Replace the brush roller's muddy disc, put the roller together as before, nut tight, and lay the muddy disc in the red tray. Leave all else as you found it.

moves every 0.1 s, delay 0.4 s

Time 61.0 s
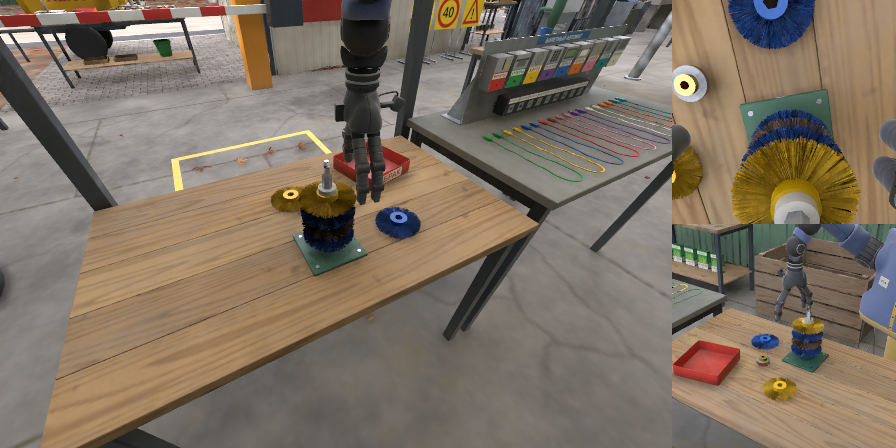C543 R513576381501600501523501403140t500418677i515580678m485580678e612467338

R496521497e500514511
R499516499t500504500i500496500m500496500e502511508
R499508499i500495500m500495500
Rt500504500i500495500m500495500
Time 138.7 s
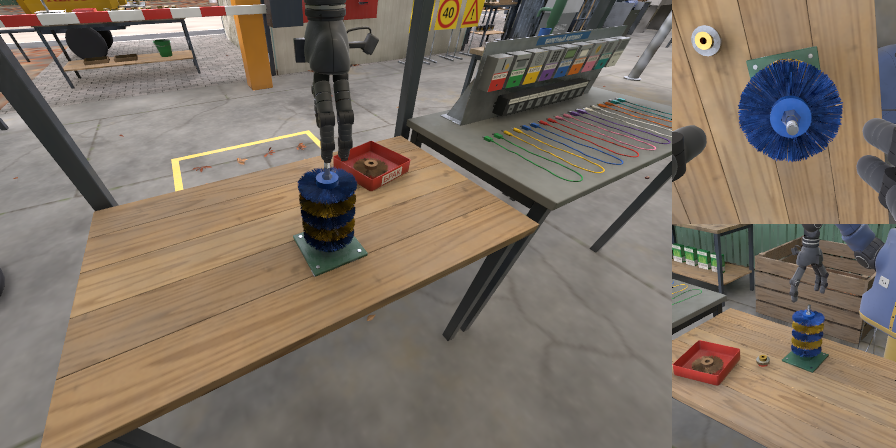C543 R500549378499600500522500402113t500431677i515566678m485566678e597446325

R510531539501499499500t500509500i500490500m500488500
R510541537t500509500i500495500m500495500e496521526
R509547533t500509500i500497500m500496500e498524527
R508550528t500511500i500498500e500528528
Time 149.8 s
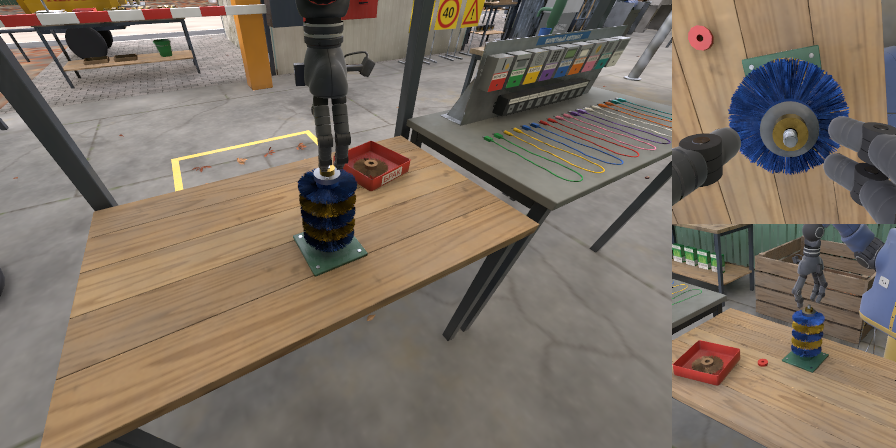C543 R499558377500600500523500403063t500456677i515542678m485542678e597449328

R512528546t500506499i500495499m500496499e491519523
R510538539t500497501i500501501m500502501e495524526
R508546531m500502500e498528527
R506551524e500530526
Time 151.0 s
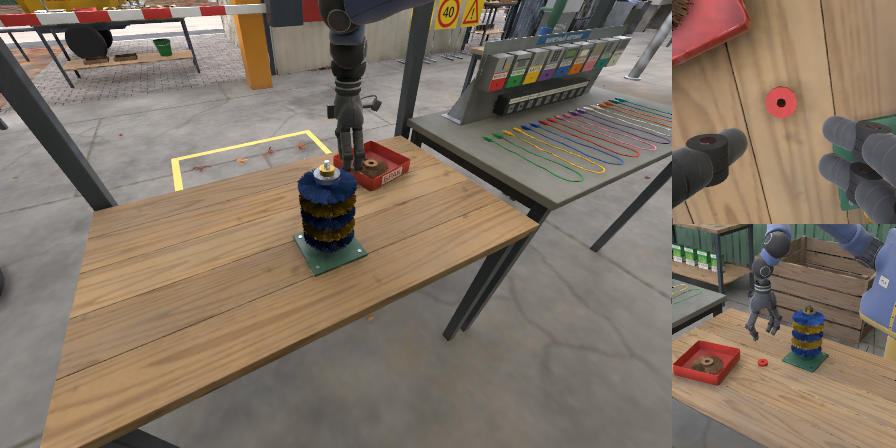C543 R511593419501600499522499403054t500461677i515538679m485538678e589471350

R499500499
hold
hold
R499508499
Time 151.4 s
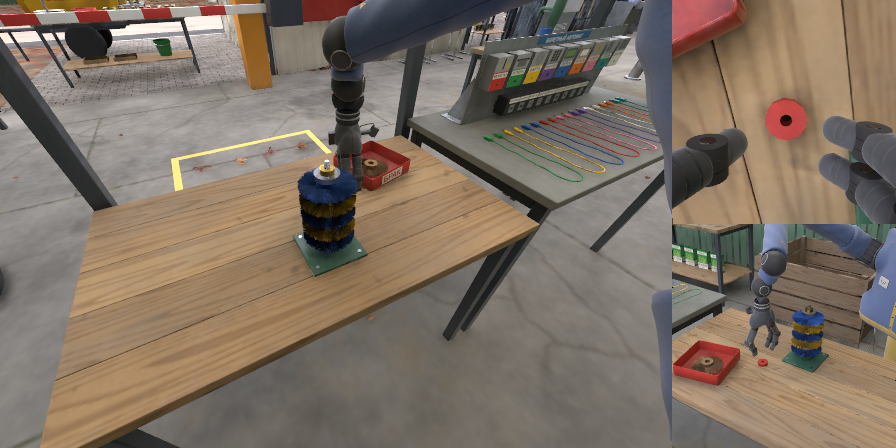C543 R511608419500600500522500403054t500461677i515538679m485538678e591480355

R500517500
R500525500
R499526500
R499522499
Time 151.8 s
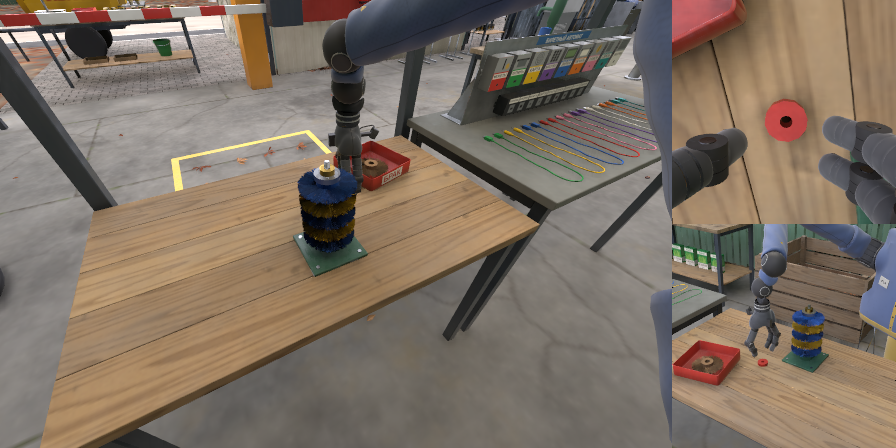C543 R511609420500600500522500403054t500461677i515538679m485538678e591481356

R500514499
R500506498
hold
hold
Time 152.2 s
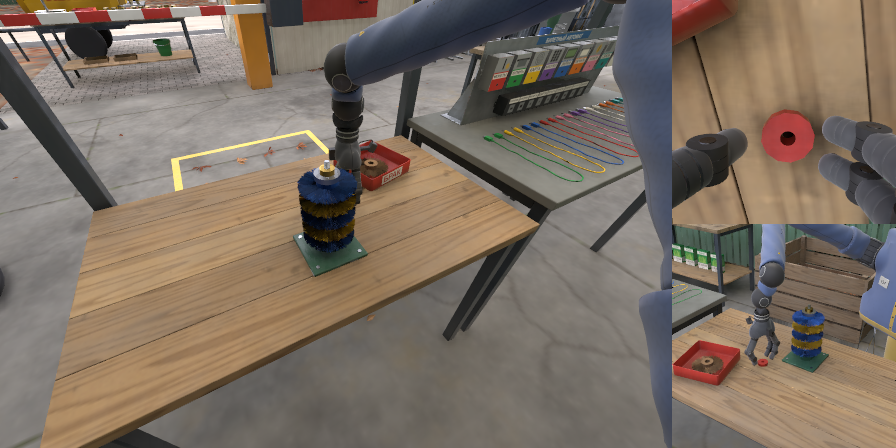C543 R511619420500600500522500403054t500461677i515538679m485538678e591487359

Rt500504500i500495499m500496500
Rt500505500i500494499
Rt500505500m500495500
Rt500505500i500495500m500495500
Rt500505500i500496500m500496500
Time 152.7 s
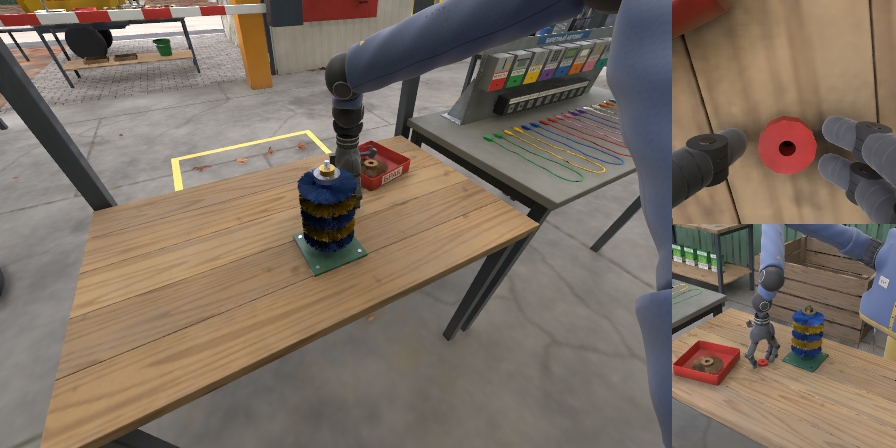C543 R511623420500600500522500403054t500461677i515538679m485538678e591490360

Rt500505500i500496500m500496500
Rt500505500i500496500m500496500
Rt500505500i500496500m500496500
Rt500501500i500501500m500500501
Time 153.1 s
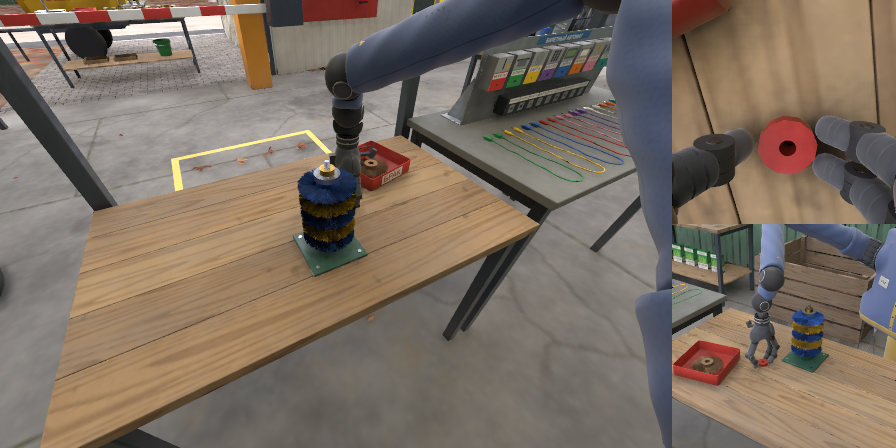C543 R511623420500600500522500403043t500467677i515532678m485533678e591490360

Rt500505498i500498499m500497499
Rt500509497i500494498m500493498
Rt500512496i500491498m500490497
hold
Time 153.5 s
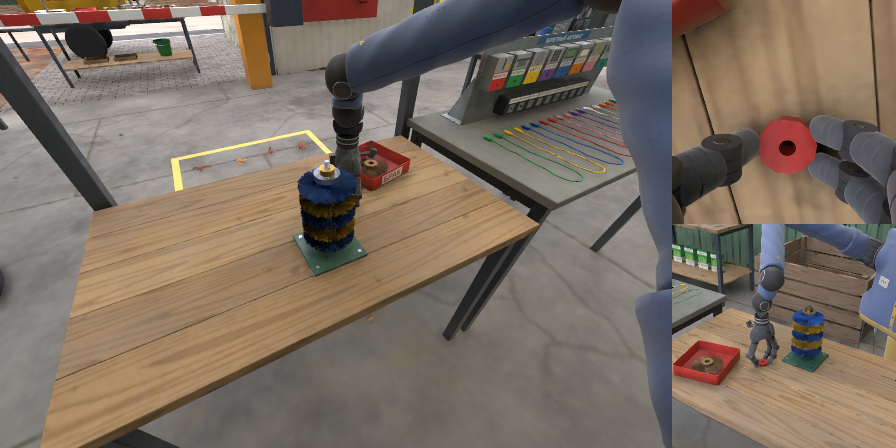C543 R511623420500600500522500403035t500471677i515528678m485530678e591490360

Ri500491498m500490497
hold
hold
R499491499500499500500i500492498
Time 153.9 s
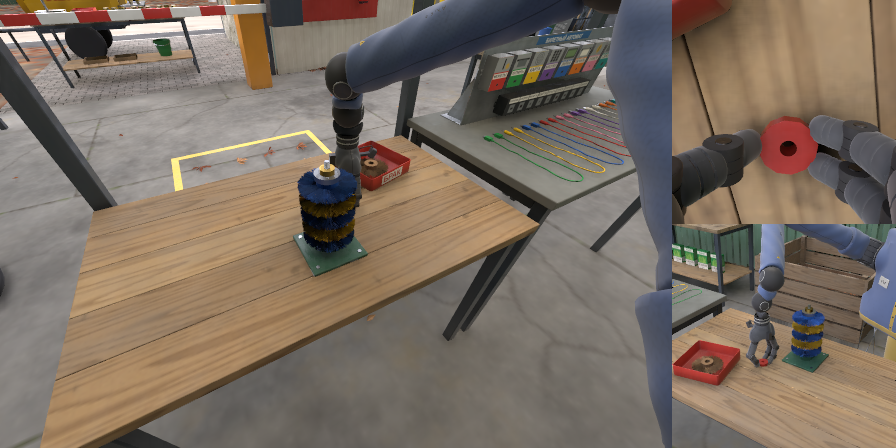C543 R511623420500600500522500403033t500473676i515527678m485529678e591490360

R499481499500498500500e499490495
R499469498500494500500e498481491
R498460496500488500500e498476487
R498453494500483500500e498472484
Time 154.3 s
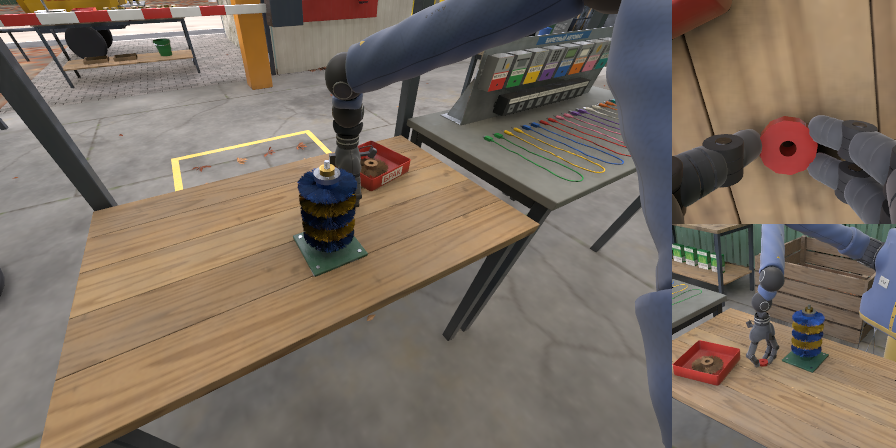C543 R511623420500600500523500403032t500473676i515527678m485529678e591490360

R498452491500480500500e497470482
R497451488500477500500
R497453484499474499500e501476483
R497456481499472499500e505483486
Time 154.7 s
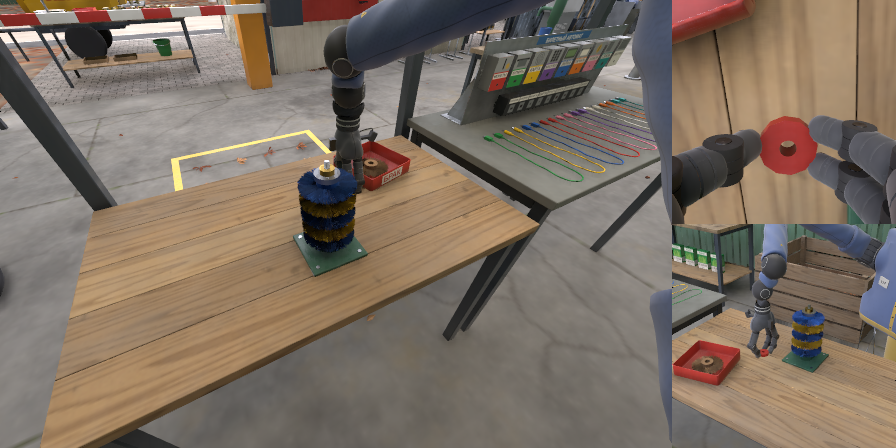C543 R511609419500600500535500406032t500473676i515527678m485529678e591481356

R496458480499470500500
R495460478499468500500
R494462475500466500500
R494465473500464500500
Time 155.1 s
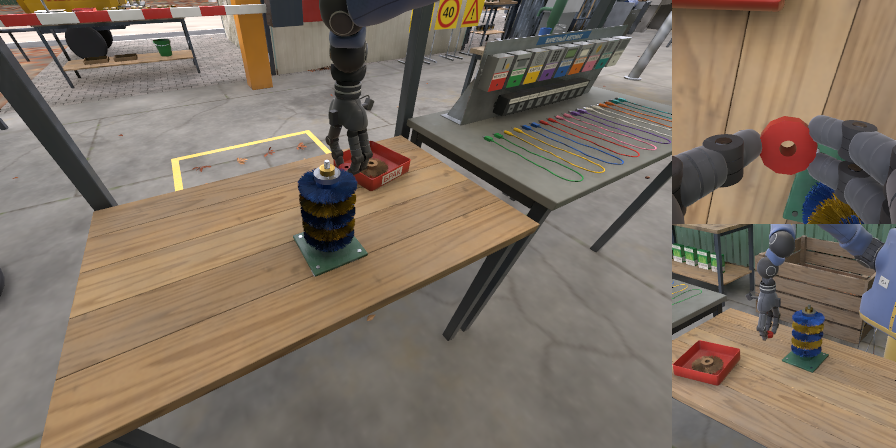C543 R510591414500600501563500422032t500473676i515527678m485529678e591468347

R495467473499463499500e496473474
R495470472499462499500e495473473
R494472471499461500500e498475473
R495474470499460500500e501479474
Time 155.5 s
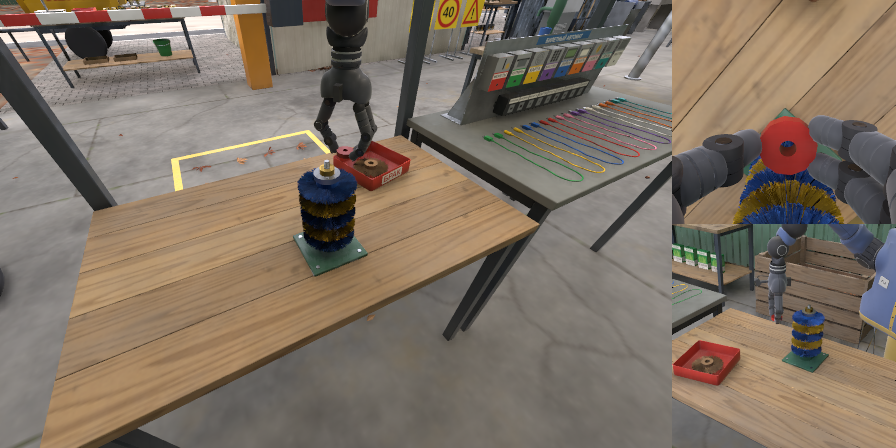C543 R508572403500600501594501467032t500473676i515527678m485529678e593456337

R495477469499458500500e508489484
R495481469499457500500e509492487
R495484471499456500500
R494489472499456500500
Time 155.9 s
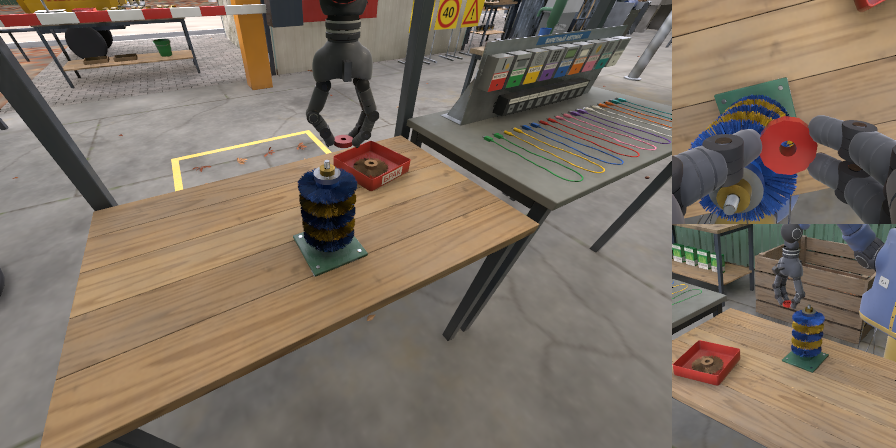C543 R507559391500600500597500525032t500473676i515527678m485529678e592444324

R495493476500458500500
R497499484500467500500
R499503492499478500500
R499502497499489500500
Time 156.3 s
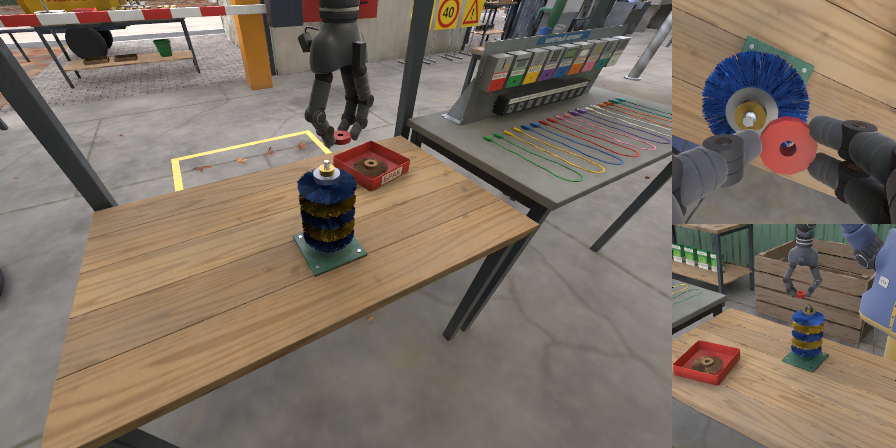C543 R505552378500600500561500579032t500473676i515527678m485529678e594438315

hold
hold
hold
R499499499
